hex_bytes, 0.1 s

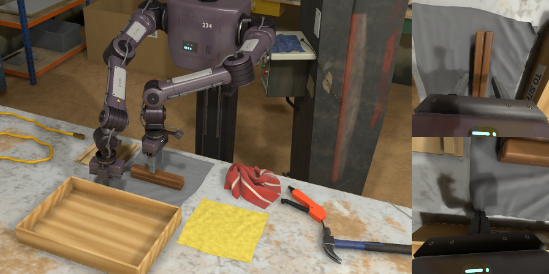R -298 1096 1407, 0 100 0, 98 0 -20, 2. L -140 1041 1486, 1 100 0, -37 1 -93, 54. Base. Camera 1114, 2 53 85, 100 -3 0

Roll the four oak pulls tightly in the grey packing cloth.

800800800800800800F6C80F7FF80A800800800835800800800
